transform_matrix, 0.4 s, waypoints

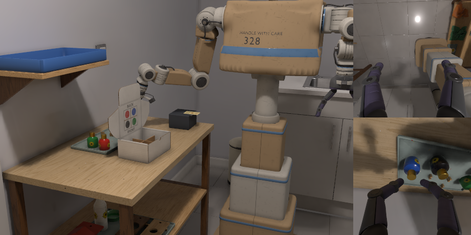R 175 -620 93, 4 -40 -91, 100 9 0, 36, tips 0 -27 146, 0 26 147. L 279 300 217, 0 0 -100, 0 -100 0, 126, tips 0 75 146, 0 -74 147. Base. Camera 1704 235 574, -89 -36 -27, -37 93 0
right matrix: -0.078 0.996 0.036 0.175 0.911 0.086 -0.402 -0.620 -0.404 0.002 -0.915 0.093; gripper: 0.036; thumb: 0.000 -0.027 0.146; index: 0.000 0.026 0.147
left matrix: 1.000 0.001 -0.002 0.279 0.001 -1.000 -0.001 0.300 -0.002 0.001 -1.000 0.217; gripper: 0.126; thumb: 0.000 0.075 0.146; index: 0.000 -0.074 0.147
base: 0.000 0.000 0.000

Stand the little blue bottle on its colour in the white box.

right matrix: -0.079 0.996 0.038 0.176 0.911 0.087 -0.402 -0.626 -0.404 0.003 -0.915 0.071; gripper: 0.035; thumb: 0.000 -0.026 0.146; index: 0.000 0.025 0.146
left matrix: 1.000 0.001 -0.001 0.278 0.001 -1.000 -0.001 0.301 -0.001 0.001 -1.000 0.217
